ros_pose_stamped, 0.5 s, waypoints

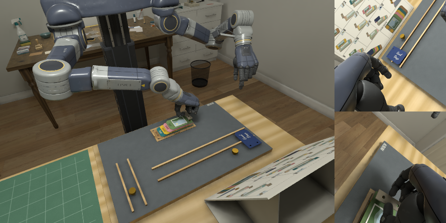R 413 121 57, 0 0 -100, 0 100 0, 6, tips 18 31 107, 18 60 109, 7 45 64, -10 42 57, -22 41 52. L 445 343 163, 0 0 -100, -90 43 0, 35, tips 15 -12 124, 15 -81 125, 6 -43 74, -10 -40 66, -22 -39 59. Base. Camera 955 -198 571, -73 31 -61, 44 90 -6
right_pose: {position: {x: 0.4128, y: 0.1211, z: 0.0570}, orientation: {x: 0.001, y: -1.000, z: -0.001, w: 0.002}}
right_gripper: {position: 0.0058}
right_thumb: {thumb_x: 0.0179, thumb_y: 0.0315, thumb_z: 0.1070}
right_index: {index_x: 0.0180, index_y: 0.0598, index_z: 0.1087}
right_middle: {middle_x: 0.0066, middle_y: 0.0447, middle_z: 0.0644}
right_ring: {ring_x: -0.0097, ring_y: 0.0420, ring_z: 0.0571}
right_little: {little_x: -0.0218, little_y: 0.0413, little_z: 0.0518}
left_pose: {position: {x: 0.4446, y: 0.3428, z: 0.1627}, orientation: {x: -0.535, y: 0.845, z: 0.000, w: 0.000}}
left_gripper: {position: 0.0352}
left_thumb: {thumb_x: 0.0152, thumb_y: -0.0121, thumb_z: 0.1243}
left_index: {index_x: 0.0151, index_y: -0.0815, index_z: 0.1253}
left_middle: {middle_x: 0.0064, middle_y: -0.0431, middle_z: 0.0744}
left_ring: {ring_x: -0.0100, ring_y: -0.0400, ring_z: 0.0658}
left_little: {little_x: -0.0216, little_y: -0.0388, little_z: 0.0594}
base: {forward: 0.0000, left: 0.0000, turn_left: 0.000}

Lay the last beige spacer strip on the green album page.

right_pose: {position: {x: 0.4146, y: 0.1247, z: 0.0550}, orientation: {x: -0.004, y: -1.000, z: 0.004, w: 0.010}}
right_gripper: {position: 0.0000}
right_thumb: {thumb_x: 0.0177, thumb_y: 0.0345, thumb_z: 0.1048}
right_index: {index_x: 0.0190, index_y: 0.0540, index_z: 0.1060}
right_middle: {middle_x: 0.0066, middle_y: 0.0448, middle_z: 0.0644}
right_ring: {ring_x: -0.0098, ring_y: 0.0421, ring_z: 0.0568}
right_little: {little_x: -0.0211, little_y: 0.0399, little_z: 0.0531}
left_pose: {position: {x: 0.4444, y: 0.3422, z: 0.1633}, orientation: {x: -0.537, y: 0.844, z: 0.000, w: -0.002}}
left_gripper: {position: 0.0358}
left_thumb: {thumb_x: 0.0153, thumb_y: -0.0119, thumb_z: 0.1243}
left_index: {index_x: 0.0152, index_y: -0.0815, index_z: 0.1252}
left_middle: {middle_x: 0.0065, middle_y: -0.0432, middle_z: 0.0741}
left_ring: {ring_x: -0.0101, ring_y: -0.0405, ring_z: 0.0657}
left_little: {little_x: -0.0212, little_y: -0.0390, little_z: 0.0593}
base: {forward: 0.0000, left: 0.0001, turn_left: 0.000}
